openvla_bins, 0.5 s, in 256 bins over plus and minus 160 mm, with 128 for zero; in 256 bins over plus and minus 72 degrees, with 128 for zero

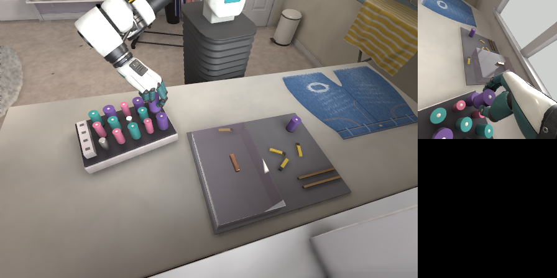R -176 -125 610, -7 57 82, 93 33 -15, 30, tips 15 24 124, 24 69 125, 6 68 125, -10 43 56, -22 42 51. Base. Camera 621, 8 -57 -82

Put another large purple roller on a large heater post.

63 136 128 128 127 126 39 128 127 129 128 128 128 128 128 128 128 128 128 128 128 128 128 128 128
